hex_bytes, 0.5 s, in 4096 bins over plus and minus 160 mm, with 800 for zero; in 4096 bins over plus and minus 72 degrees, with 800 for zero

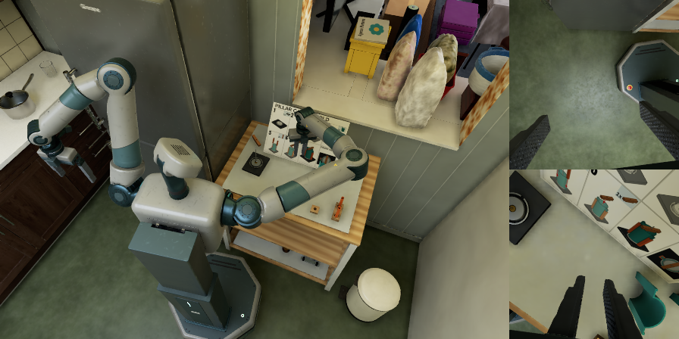R 204 1244 1005, -1 100 0, 99 1 13, 27. L -735 1023 721, 0 100 1, 98 0 -22, 128. Base. Camera 1445, -2 81 59, 100 2 0

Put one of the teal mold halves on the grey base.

5A4D968CD7F9807852CA07FF8067FE800800800000800800800
